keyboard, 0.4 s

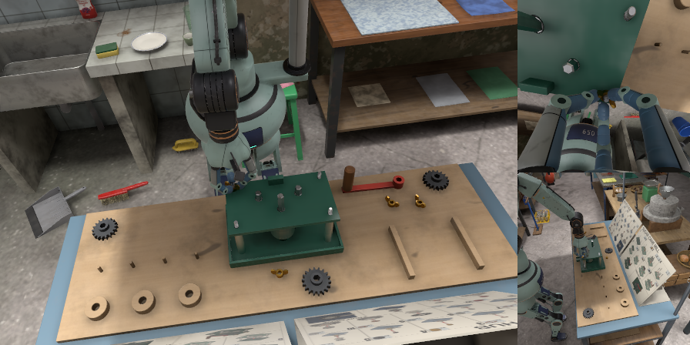R -106 651 567, 0 100 0, -98 0 19, 13, tips 0 -14 146, 15 7 145, -12 7 144. Base. Camera 795, -6 74 67, 100 8 0

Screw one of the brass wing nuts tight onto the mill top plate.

> e31 x13
